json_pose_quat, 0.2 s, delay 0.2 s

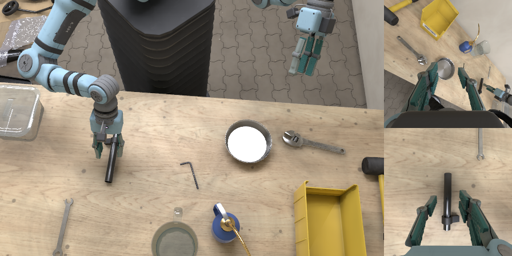R 335 -443 76, 24 -32 -92, -69 -72 7, 50. L 569 61 301, 39 -56 -73, -22 -83 52, 45. Camera 774 -507 1081, -30 27 -91, 65 76 1
{"right": {"position": [0.335, -0.443, 0.076], "rotation": [0.106, 0.910, -0.361, 0.172], "gripper": 0.050}, "left": {"position": [0.569, 0.061, 0.301], "rotation": [0.289, 0.929, -0.047, 0.226], "gripper": 0.045}}

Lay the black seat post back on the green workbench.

{"right": {"position": [0.328, -0.434, 0.134], "rotation": [0.106, 0.911, -0.361, 0.168]}, "left": {"position": [0.569, 0.062, 0.301]}}
